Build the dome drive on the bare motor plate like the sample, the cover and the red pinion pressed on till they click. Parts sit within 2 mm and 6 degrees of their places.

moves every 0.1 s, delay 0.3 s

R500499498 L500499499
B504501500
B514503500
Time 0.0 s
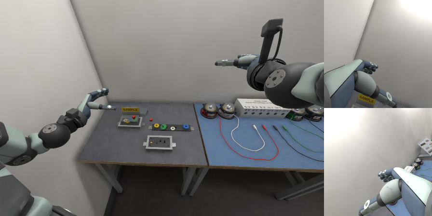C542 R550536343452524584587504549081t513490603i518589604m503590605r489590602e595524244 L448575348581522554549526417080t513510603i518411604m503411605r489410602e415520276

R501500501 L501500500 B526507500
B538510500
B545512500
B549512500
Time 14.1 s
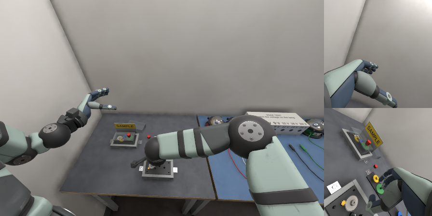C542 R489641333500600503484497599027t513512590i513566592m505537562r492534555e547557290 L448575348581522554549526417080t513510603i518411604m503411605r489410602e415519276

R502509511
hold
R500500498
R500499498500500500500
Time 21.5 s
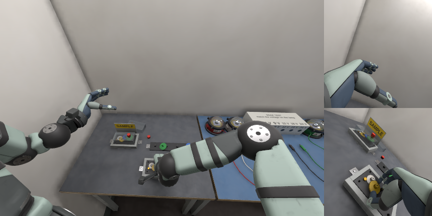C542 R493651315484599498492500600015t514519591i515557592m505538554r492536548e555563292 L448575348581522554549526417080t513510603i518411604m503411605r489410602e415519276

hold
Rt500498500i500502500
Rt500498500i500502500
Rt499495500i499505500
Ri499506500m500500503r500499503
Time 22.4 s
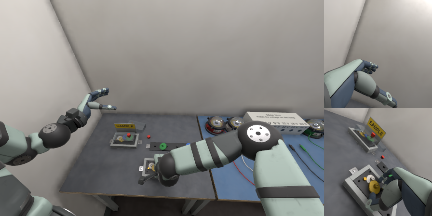C542 R493652315484599498492500600023t514514591i514563592m505537556r492534550e555563292 L448575348581522554549526417080t513510603i518411604m503411605r489410602e415519276

Rm500500502r500500501
Rm500500502r500500501
Rm500500502
R501495499t499496500i499503500m500500502
R501488499i499504500m500501502e503496499
R506483503500502499500m500501500
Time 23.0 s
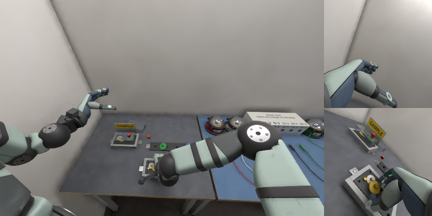C542 R493651315484599498492500600024t514514591i514565592m505536562r492534555e555563292 L448575348581522554549526417080t513510603i518411604m503411605r489410602e415519276

R516480509499506498500m500500499
R526482516499510497500
R535489522499511497500
R540496526499512496500
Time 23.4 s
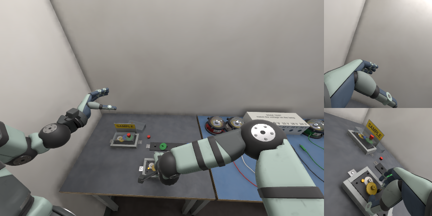C542 R494646316485599499494501600029t513511591i513568592m505537563r492534555e557559291 L448576348581522554549526417080t513510603i518411604m503411605r489410602e415520276

R541500527499512496500
R540501526499512496500e516504498
R540502526500512496500
R540504526500512496500
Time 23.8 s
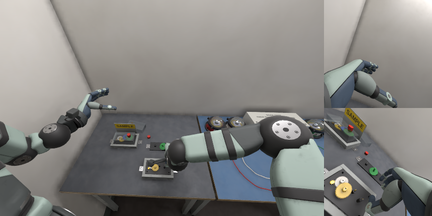C542 R510643326490599499511502599029t513511591i513569592m505537562r492534555e565556289 L448575348581522554549526417080t513510603i518411604m503411605r489410602e415520276

R541504526500512496500
R536504523500511497500
R529503519500509497500
R520502512500506498500
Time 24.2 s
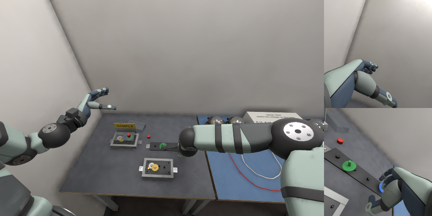C542 R527644338495600499529502596029t513511591i513569592m505536562r492534555e570558289 L448575348581522554549526417080t513510603i518411604m503411605r489410602e415519276

R509500504
R502499500
hold
hold
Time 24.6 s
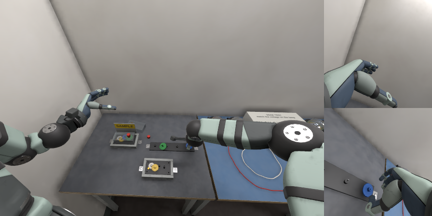C542 R538645345499600499540502592029t513511591i513569592m505536562r492534555e571559289 L448575348581522554549526417080t513510603i518411604m503411605r489410602e415519275

hold
R501506499
R502512499501500499500
R502518499
R501520499t500501500i500498500
